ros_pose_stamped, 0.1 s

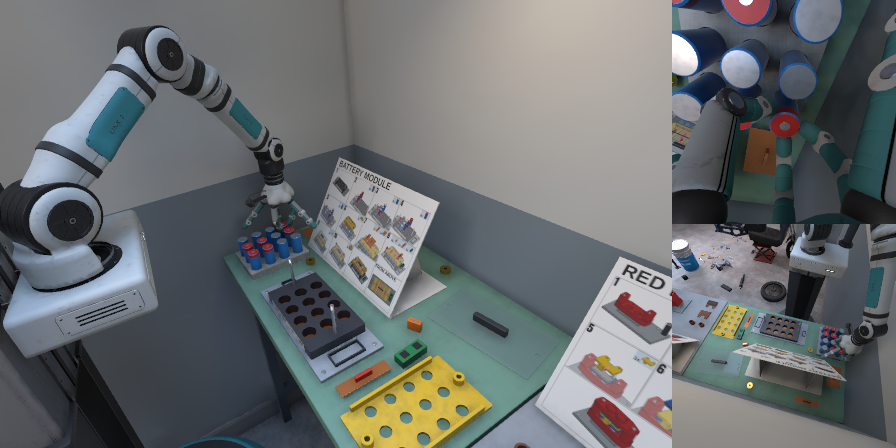R 544 314 75, 0 0 -100, 61 79 0, 32, tips 0 -24 147, 114 -37 129, 14 19 147, -14 19 147, -114 -37 129. Base. Camera 234 -721 656, 38 78 -49, 87 -48 -10
pose: {position: {x: 0.5444, y: 0.3141, z: 0.0749}, orientation: {x: 0.325, y: 0.946, z: 0.000, w: 0.001}}
gripper: {position: 0.0319}
thumb: {thumb_x: 0.0000, thumb_y: -0.0241, thumb_z: 0.1465}
index: {index_x: 0.1135, index_y: -0.0367, index_z: 0.1286}
middle: {middle_x: 0.0142, middle_y: 0.0193, middle_z: 0.1470}
ring: {ring_x: -0.0141, ring_y: 0.0191, ring_z: 0.1470}
little: {little_x: -0.1135, little_y: -0.0366, little_z: 0.1286}
base: {forward: 0.0000, left: 0.0000, turn_left: 0.000}

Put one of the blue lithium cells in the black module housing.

pose: {position: {x: 0.5443, y: 0.3144, z: 0.0744}, orientation: {x: 0.325, y: 0.946, z: 0.001, w: 0.001}}
gripper: {position: 0.0138}
thumb: {thumb_x: 0.0000, thumb_y: -0.0191, thumb_z: 0.1465}
index: {index_x: 0.1133, index_y: -0.0364, index_z: 0.1287}
middle: {middle_x: 0.0102, middle_y: 0.0143, middle_z: 0.1470}
ring: {ring_x: -0.0101, ring_y: 0.0141, ring_z: 0.1470}
little: {little_x: -0.1133, little_y: -0.0364, little_z: 0.1287}
